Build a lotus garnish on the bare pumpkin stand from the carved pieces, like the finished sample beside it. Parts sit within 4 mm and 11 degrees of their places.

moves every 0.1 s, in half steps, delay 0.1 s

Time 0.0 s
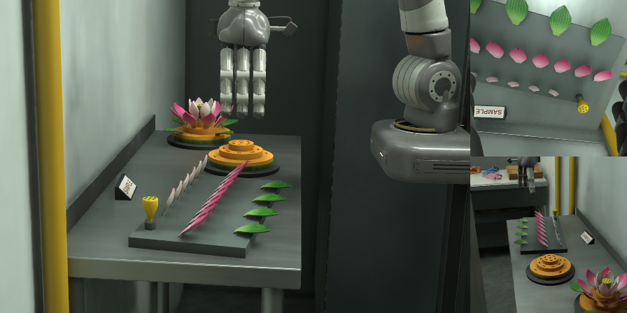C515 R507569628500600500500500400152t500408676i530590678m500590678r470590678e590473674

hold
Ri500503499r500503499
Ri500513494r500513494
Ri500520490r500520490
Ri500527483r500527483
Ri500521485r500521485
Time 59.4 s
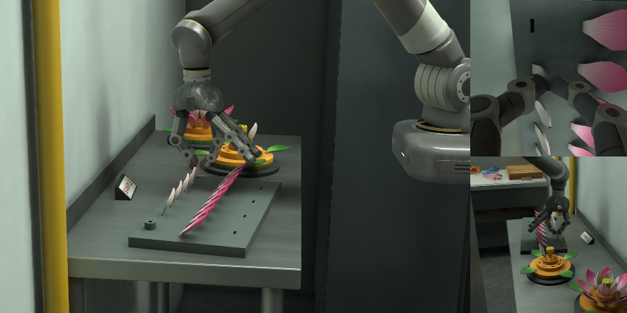C515 R485613677505600499597495477001t500486676i530622659m500510678r470623659e565494658

R500488500t500505498i500493506m500493497r500493506
R501472502i500494505
R508454512i500495504
R515440526500498500500i500497502r500501499
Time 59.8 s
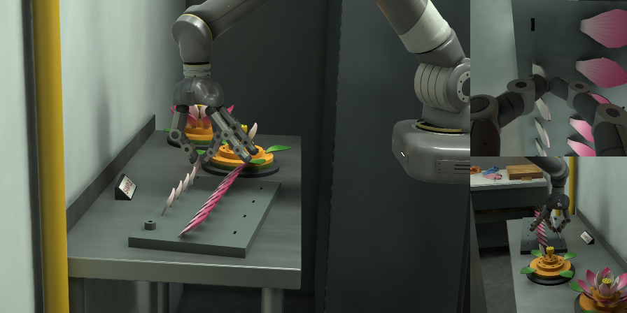C515 R486607678504600499597495477000t500486676i530616665m500510678r470614666e567491659

R530432550499488498500
R544430574501480497500i500499501
R550430589500474500500i500497502
R553432592499470498500i500498501
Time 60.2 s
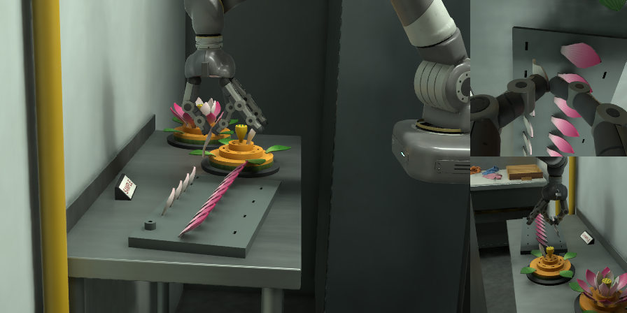C515 R494592693504600499599496491000t500486676i530613666m500510678r470611668e578482668

R556438597501468497500i500500499
R558446601501468497500i500499501
R558454605501468497500i500496502
R559464607501468497500
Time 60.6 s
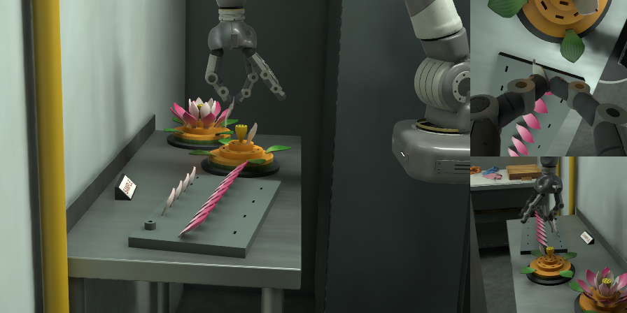C515 R509579718505600501598495518000t500486676i530609669m500510678r470611668e589477678

R557486608501470497500i500498501
R553508605502472499500
R539540581500476500500
R522564552500482500500
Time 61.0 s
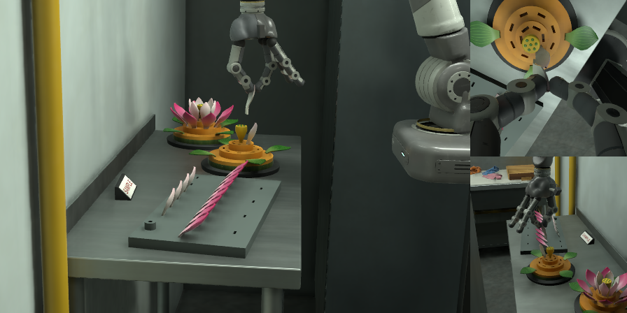C515 R519583738505600501592495538000t500486676i530609669m500510678r470611668e590476684

R504570525502490499500
R495560507
R495542498
R496526496
